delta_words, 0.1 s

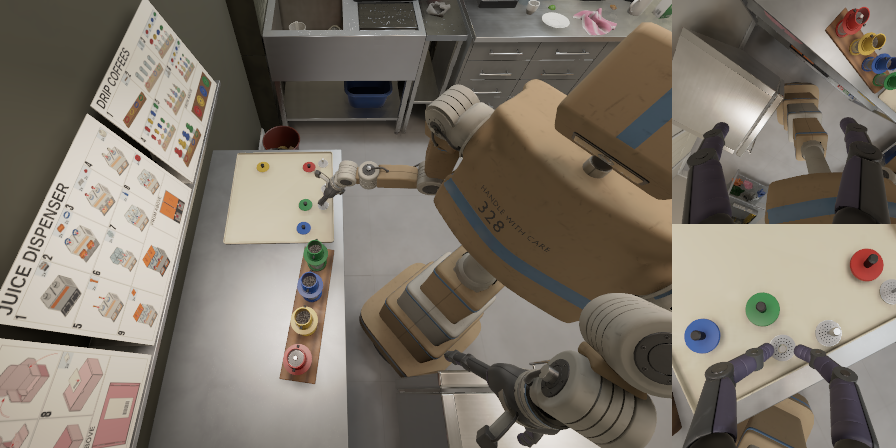R -49 1066 680, -37 91 19, 47 1 88, 22, tips 0 -20 146, 0 19 146. L 241 576 -7, 0 100 0, -62 0 79, 126, tips 0 75 146, 0 -74 147. Base. Camera 1134, 0 89 46, 100 0 0

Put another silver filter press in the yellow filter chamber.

R left 1 near 1i500500500 L right 0 tipaway 0 B500500500
